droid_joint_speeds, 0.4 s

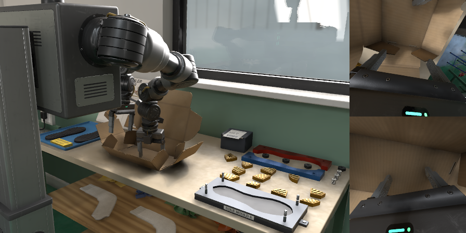R joints 74 -12 -116 67 -59 -12 144, 491 66 816, 13 6 -99, 44 -90 0, 89. L joints 91 29 -121 99 -62 5 72, 470 240 903, -15 -1 -99, -99 -6 15, 108. Torso joints 829. Base. Camera -444 -859 1346, 73 63 -26, 65 -76 1

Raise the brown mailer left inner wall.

[0.00, 0.00, 0.00, -0.01, 0.00, 0.00, -0.01, 0.19, -0.06, 0.07, 0.01, 0.23, 0.07, -0.36, 0.14, 0.02, 0.000, 0.000, 0.000, 0.000]
